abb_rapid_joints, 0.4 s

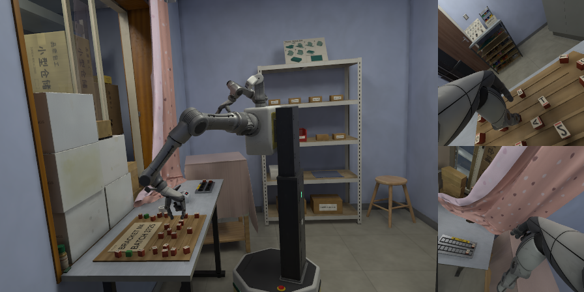R joints 87 90 -42 133 -85 92 -114, 407 -239 484, 0 0 -100, 100 0 0, 104, tips 9 -10 133, 25 112 135, 7 113 135, -11 113 131. L joints 58 96 -112 77 -57 78 -2, 292 639 85, 0 -1 -100, 93 37 0, 17, tips 15 -27 134, 17 -74 136, 7 -46 80, -11 -43 71. Torso joints 734. Base. Camera -474 1725 598, 43 -89 -14, -90 -42 -7
T_ROB_R: MoveAbsJ [87.2,90.4,-41.8,133.0,-84.7,92.2,-113.7], vmax, fine, tool0;
T_ROB_R: g_MoveTo 103.7;
T_ROB_R: Set_thumb [8.8,-10.0,133.1];
T_ROB_R: Set_index [24.9,112.3,134.9];
T_ROB_R: Set_middle [6.5,112.7,135.3];
T_ROB_R: Set_ring [-11.4,113.1,131.3];
T_ROB_L: MoveAbsJ [58.1,95.7,-111.9,77.5,-57.3,78.0,-1.8], vmax, fine, tool0;
T_ROB_L: g_MoveTo 16.8;
T_ROB_L: Set_thumb [14.7,-27.2,134.3];
T_ROB_L: Set_index [16.5,-74.2,135.6];
T_ROB_L: Set_middle [6.7,-46.4,79.5];
T_ROB_L: Set_ring [-10.7,-43.3,71.0];
Set_torso [734.4];
Set_base [0.0,0.0,0.0];

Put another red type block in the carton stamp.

T_ROB_R: MoveAbsJ [87.2,90.4,-41.8,132.8,-84.6,92.3,-113.8], vmax, fine, tool0;
T_ROB_R: Set_thumb [8.8,-9.9,133.1];
T_ROB_L: MoveAbsJ [55.8,93.7,-116.5,67.7,-53.2,76.9,-11.7], vmax, fine, tool0;
T_ROB_L: g_MoveTo 17.3;
T_ROB_L: Set_thumb [14.5,-27.1,134.3];
T_ROB_L: Set_index [16.4,-73.2,135.5];
T_ROB_L: Set_middle [6.6,-46.6,79.8];
Set_torso [733.4];
Set_base [0.1,0.0,0.0];
